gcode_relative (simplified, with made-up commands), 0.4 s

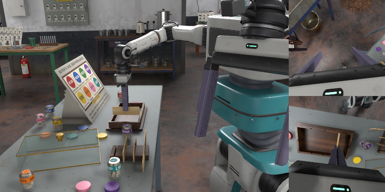R 385 -422 83, 0 0 -100, 35 94 0, 3. L 366 424 321, 26 15 -95, 50 -87 0, 128. Base. Camera 615 782 539, -24 -92 -31, -96 27 -3

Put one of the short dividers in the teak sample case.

T1 G91 G1 X-0.5 Y-1.8 Z-6.7 A0.0 B0.0 C0.0 S0.0
